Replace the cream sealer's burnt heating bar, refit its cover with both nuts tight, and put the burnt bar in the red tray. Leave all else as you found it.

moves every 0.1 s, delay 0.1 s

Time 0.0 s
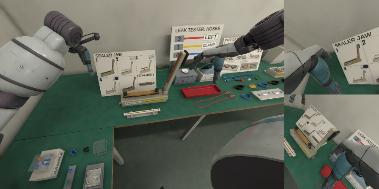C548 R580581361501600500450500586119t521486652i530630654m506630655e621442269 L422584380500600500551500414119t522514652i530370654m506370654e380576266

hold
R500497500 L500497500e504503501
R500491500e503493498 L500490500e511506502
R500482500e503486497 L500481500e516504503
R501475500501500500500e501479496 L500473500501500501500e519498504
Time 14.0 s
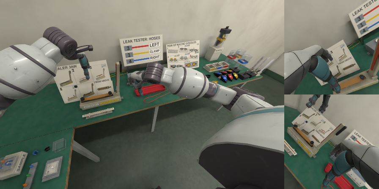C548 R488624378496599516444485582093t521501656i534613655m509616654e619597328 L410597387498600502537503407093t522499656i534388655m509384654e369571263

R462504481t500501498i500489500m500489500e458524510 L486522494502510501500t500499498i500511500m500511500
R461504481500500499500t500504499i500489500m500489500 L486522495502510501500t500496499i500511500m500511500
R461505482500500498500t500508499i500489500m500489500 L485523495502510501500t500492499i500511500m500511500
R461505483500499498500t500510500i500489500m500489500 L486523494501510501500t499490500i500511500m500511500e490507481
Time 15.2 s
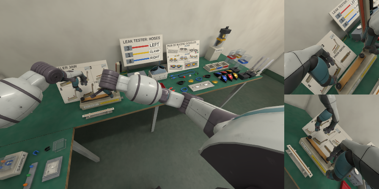C548 R442629372505598518441489580035t522528653i533584654m509584654e566616338 L393624381494599510494510401036t522472653i533417654m509416654e360581242

R482501538502498498500t500508499i500498499m500498499 L488524495502510501500t500492499i500502499m500502499
R486503538502498498500t499502500i500502500m500502500 L488524495501510501500t500498500i500498500m500498500
R488508536502498498500 L489524496501510501500
R491513530502498499500 L489521496501509501500
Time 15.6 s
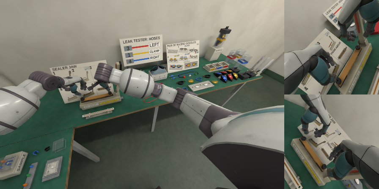C548 R435630387509598520438490578031t522532652i533584654m509584654e557612342 L388634379494599513480511403032t522468652i533416654m509416654e358584237

R494518521 L491519497501508500500
R497520512 L493517497501507500500
R499523505 L495516498501507501500
R501524502e505507495 L496516498501506501500e500502498
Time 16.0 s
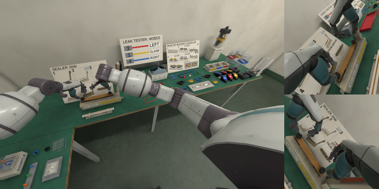C548 R432639395509597521437490577036t521530653i533586654m509587654e554613342 L384642378494599515468513406036t522470653i533414654m509414654e359586235

R501524500e505506495 L497514499501505500500
R501522500 L498513499
R500519500 L500511500500501500500
R500515500 L500511499
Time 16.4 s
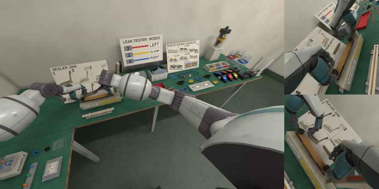C548 R432647395509597521437489577036t521530653i533586654m509587654e556615340 L383647378495599516464513408036t522470653i533414654m509414654e359587234

R500508500
L500502500
hold
hold
R500501500
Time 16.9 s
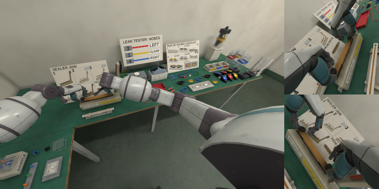C548 R432650395509597521437489577036t521530653i533586654m509587654e556616339 L383649378495599516463513408036t522470653i533414654m509414654e359588235

R500501500t501500500
hold
Rt501500500 L499500500
Rt501501501
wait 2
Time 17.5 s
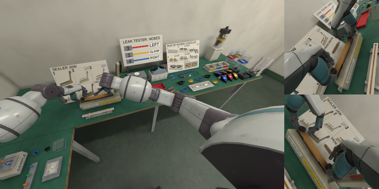C548 R432650395509597521437489577037t521529654i533586654m509587654e556616339 L383649378495599516464513408036t522470653i533414654m509414654e359588235

Rt501501500
hold
R499503502 L501501503500501500500
R497506505500501500500 L503501507
R500507512 L510500508
R504505520t501504499 L518500506
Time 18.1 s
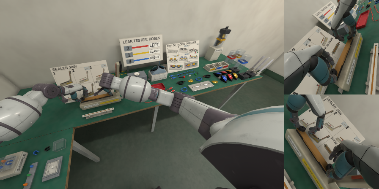C548 R432651396509597521437490577041t521525654i533586654m509587654e555616339 L384649380495599516463513408040t520474653i533414654m509414654e360589237

R502502525t501507499 L521501510
R493501525t500511498 L519501518t502492499
R482500517t502513498 L506501525t501490499
R475500506t504512498e477496503 L492501525t499489499
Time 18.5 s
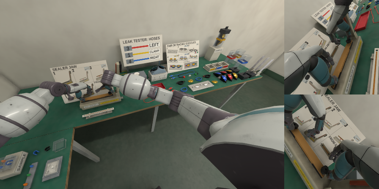C548 R431652404510597521437490577040t519526653i533586654m509587654e553615341 L391649384495599516463513408041t524475654i533414654m509414654e362590240

R475500491t505508499 L480501516t497493499
R482500480 L475500504501501500500t498498500
R495499476t501497501 L477499491t499502500e493496491
R508498478t499495501 L484498482t499505501
